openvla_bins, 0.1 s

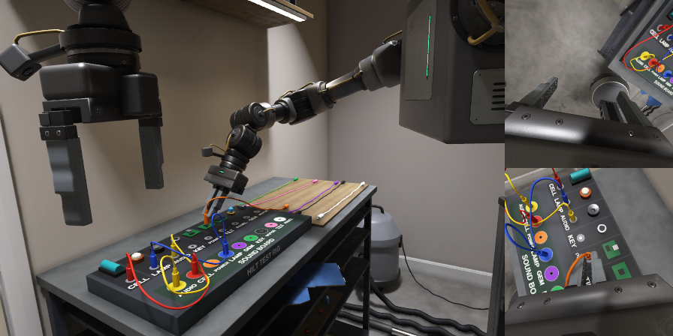R -109 115 820, -42 88 -20, -71 -18 68, 10. L -134 25 330, 5 98 19, 25 -20 95, 110. Base. Camera 364, -5 -98 -19

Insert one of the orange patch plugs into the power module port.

128 131 128 126 135 126 0 128 128 128 128 128 128 255 128 128 128
